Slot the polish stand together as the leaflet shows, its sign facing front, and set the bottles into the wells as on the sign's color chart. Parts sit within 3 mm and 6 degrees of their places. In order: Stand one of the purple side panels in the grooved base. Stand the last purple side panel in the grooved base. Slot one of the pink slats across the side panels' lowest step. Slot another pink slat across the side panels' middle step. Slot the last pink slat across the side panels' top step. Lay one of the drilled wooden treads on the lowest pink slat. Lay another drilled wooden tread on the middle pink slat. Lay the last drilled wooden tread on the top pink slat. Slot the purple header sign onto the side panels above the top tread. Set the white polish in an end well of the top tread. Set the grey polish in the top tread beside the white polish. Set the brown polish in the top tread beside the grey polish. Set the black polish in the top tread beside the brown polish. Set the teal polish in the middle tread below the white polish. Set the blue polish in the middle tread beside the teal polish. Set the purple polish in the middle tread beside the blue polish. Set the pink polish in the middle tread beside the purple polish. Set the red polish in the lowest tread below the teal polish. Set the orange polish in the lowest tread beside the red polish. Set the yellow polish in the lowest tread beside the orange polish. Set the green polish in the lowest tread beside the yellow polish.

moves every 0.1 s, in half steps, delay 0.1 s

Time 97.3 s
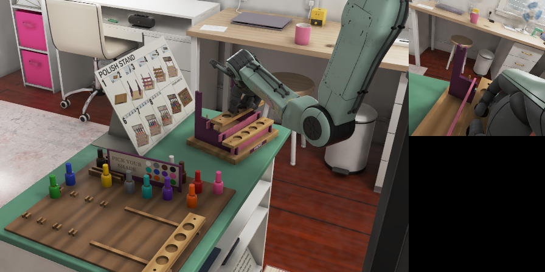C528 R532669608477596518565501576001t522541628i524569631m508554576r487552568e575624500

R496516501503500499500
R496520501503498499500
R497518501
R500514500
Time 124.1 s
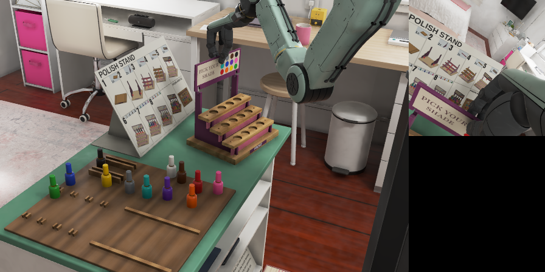C528 R515628622495600502426495567001t520545649i531564650m509565650r486552567e569611532

R500516500
R501516498
R501516498
R500514500
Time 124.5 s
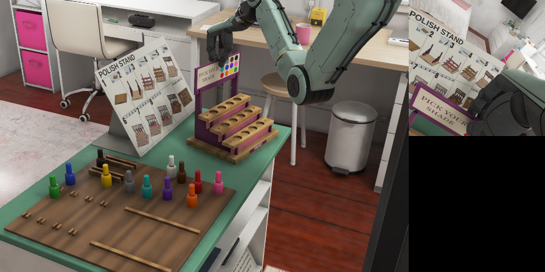C528 R515631622495600502426495567001t520545649i531564650m509565650r486552567e569612531

R500514500
R500514500
R500512500
R500510500
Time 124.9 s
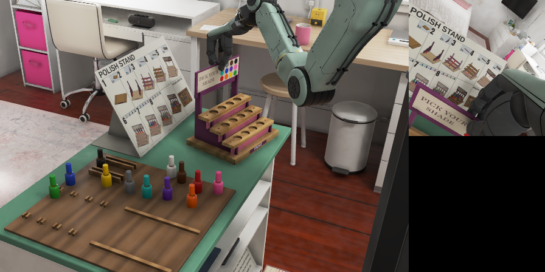C528 R515634622495600502426495567001t520545649i531564650m509566650r486552567e569613529

R500508500
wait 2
Rt501507498i499496499m499497499
Rt500499500i500499500m500499500
Ri500501500m500501500
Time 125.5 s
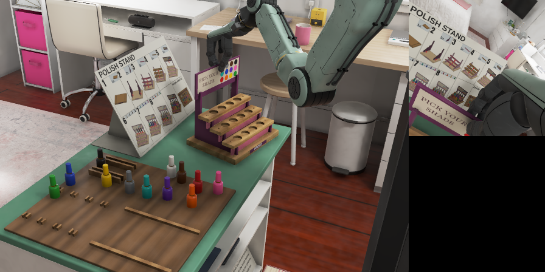C528 R515634622495600502426495567002t520544649i531564650m508566650r486552567e570613529

hold
Rt501500500i500502500m500502500
Rt500499500
Rt500495500i500505500m500505500
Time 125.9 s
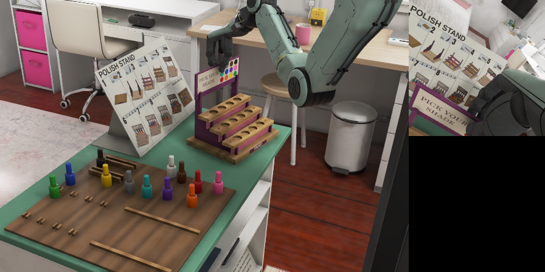C528 R515635622495600502426495567005t520542649i531566650m509568650r486552567e570613529

Ri500504500m500504500
Rt500498500i500505500r500498504
R498502499t500501500r500499506
R499494497t500500499i499503500m500502500r500500508
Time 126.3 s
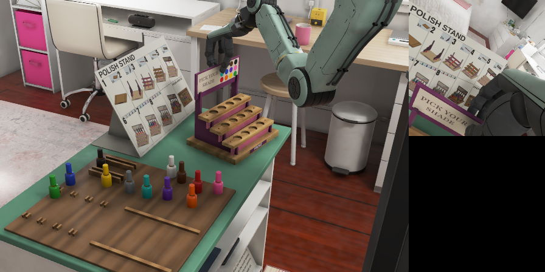C528 R515635622495600502426495567013t519539649i531571650m509572650r486550569e570613529

R501482498t500497500i499505500m500505500r501499507
R500472500t500496500r501499505
R500468500r501498504
R499472491497502501500
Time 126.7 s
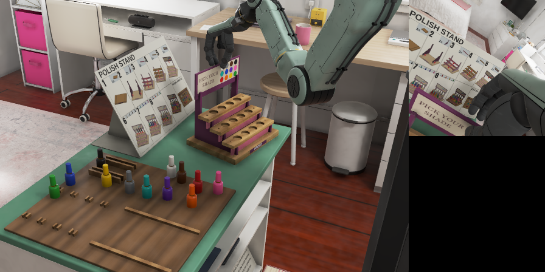C528 R515629622495600502426495567021t519536649i530576650m509576650r487549578e569612531

R499480478497506501500r500499502
R498488463497510501500
R495494447497514503500
R491500433497520503500
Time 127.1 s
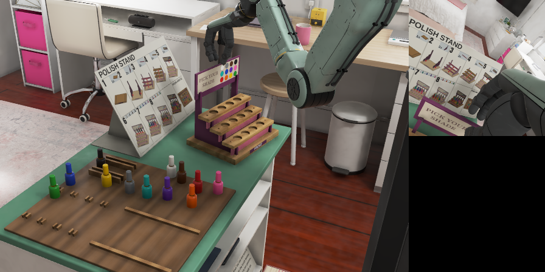C528 R514625615494600501431495572022t519536649i530576650m509577650r487548580e569613528

R486508419494526504500
R482518413494528506500
R475528413494528506500
R468538415494530506500
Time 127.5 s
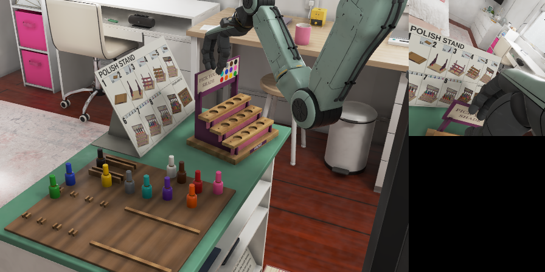C528 R510627597489599499447495585022t519536649i530576650m509577650r487548580e570620514

R464546420494530506500
R463552424494530506500
R460556427493530508500
R459560431495528509500
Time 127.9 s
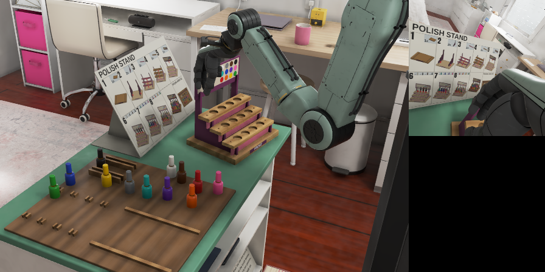C528 R502637579483599498469497595022t519536649i530576650m509577650r487548580e574624497

R457562434495528509500
R455562434495528509500
R455562436497528509500
R456562438499528510500
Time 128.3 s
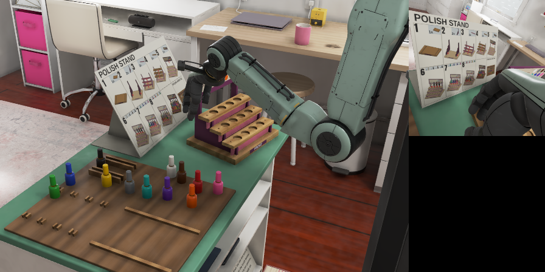C528 R492651564477597499491499600022t519536649i530576650m509577650r487548580e578626488

R458560439497528509500
R463558447497524508500
R471554460500518506500
R480546472498512506500
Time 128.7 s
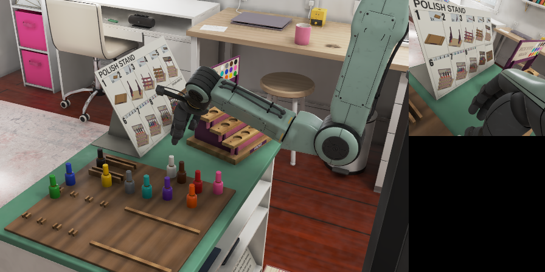C528 R482665551471595504512499599022t519536649i530576650m509577650r487548580e578626485

R489538483499506504500
R496526494
hold
R500504500
